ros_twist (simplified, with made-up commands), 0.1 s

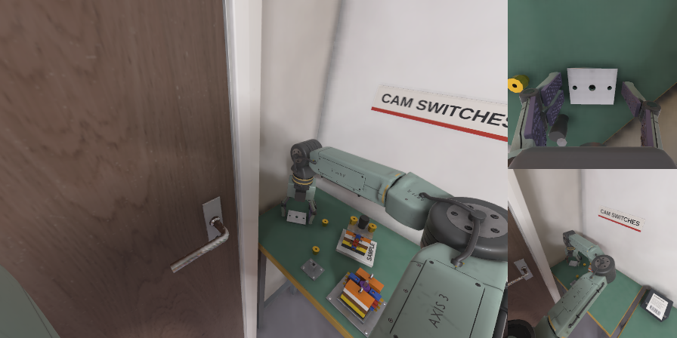R 748 203 17, 0 0 -100, -32 95 0, 81. Base. Camera 231 48 548, 70 46 -55, 54 -84 0

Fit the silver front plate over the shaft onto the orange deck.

twist: {linear: {x: 0.000, y: 0.000, z: 0.000}, angular: {x: 0.00, y: 0.00, z: 0.00}}
gripper: {position: 0.056}
cmd_vel: {linear: {x: 0.000, y: 0.000}, angular: {z: 0.00}}
